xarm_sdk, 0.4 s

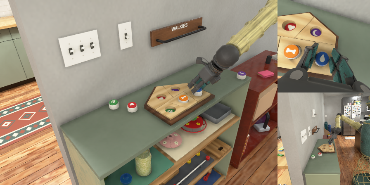R 619 -196 66, 56 -10 -82, -20 -98 -1, 44. Base. Camera 199 622 582, 60 -60 -52, -73 -68 -5
arm.set_servo_cartesian([619.3, -195.6, 66.2, -179.4, -34.4, -11.6])
arm.set_gripper_position(336)
base.move(0.0, 0.0, 0.0)

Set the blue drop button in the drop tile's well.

arm.set_servo_cartesian([614.1, -194.8, 59.9, -179.5, -40.2, -11.5])
arm.set_gripper_position(305)
base.move(0.2, 0.0, 0.0)
